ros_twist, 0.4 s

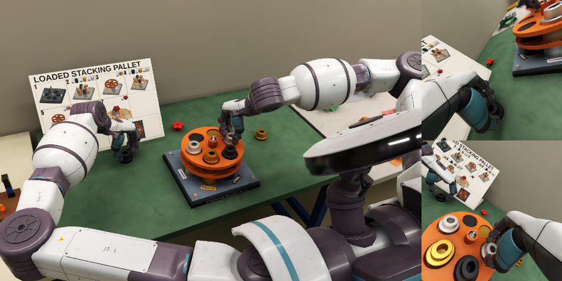R 681 -3 153, 1 -1 -100, 100 9 1, 28, tips 22 32 153, 34 79 154, 8 82 155. L 831 327 35, 0 -1 -100, -64 77 -1, 37, tips 21 -29 153, 34 -87 154, 9 -86 155. Base. Camera -185 485 921, 70 -34 -63, -37 -92 8

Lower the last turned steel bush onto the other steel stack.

right_twist: {linear: {x: 0.000, y: 0.000, z: 0.012}, angular: {x: 0.00, y: 0.00, z: 0.00}}
right_gripper: {position: 0.032}
right_thumb: {thumb_x: -0.001, thumb_y: -0.010, thumb_z: 0.000}
right_index: {index_x: 0.001, index_y: 0.012, index_z: 0.001}
right_middle: {middle_x: 0.000, middle_y: 0.012, middle_z: 0.001}
left_twist: {linear: {x: 0.000, y: 0.000, z: 0.000}, angular: {x: 0.00, y: 0.00, z: 0.00}}
left_gripper: {position: 0.014}
left_thumb: {thumb_x: 0.001, thumb_y: -0.024, thumb_z: -0.006}
left_index: {index_x: -0.001, index_y: 0.012, index_z: 0.000}
left_middle: {middle_x: -0.001, middle_y: 0.014, middle_z: -0.004}
cmd_vel: {linear: {x: 0.000, y: 0.000}, angular: {z: 0.000}}
